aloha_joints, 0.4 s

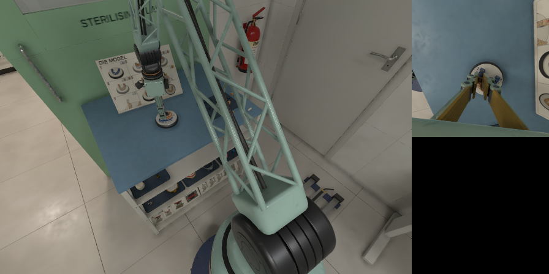R joints 6 44 107 0 29 -72, 779 -75 71, 0 0 -100, 91 -40 0, 14. Torso joints 156. Base. Camera 43 165 761, 52 -37 -77, -58 -81 0
[0.100, 0.770, 1.866, 0.003, 0.505, -1.257, 0.08, 0.156, 0.000, 0.000, 0.000]

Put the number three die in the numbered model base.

[0.100, 0.779, 1.867, 0.001, 0.495, -1.256, 0.05, 0.156, 0.000, 0.000, 0.000]
